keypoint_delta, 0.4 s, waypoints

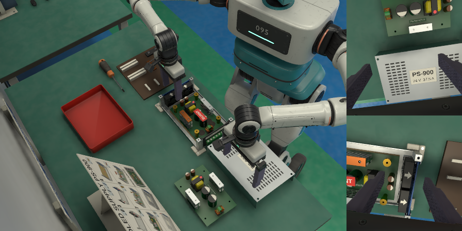R -95 1168 949, 0 100 1, -56 -1 83, 75. L 123 1099 576, 0 100 0, -56 0 83, 128. Base. Camera 1267, -6 81 58, 100 8 0

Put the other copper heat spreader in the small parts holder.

R547498400500500497499502497 L500500500500500500500500500
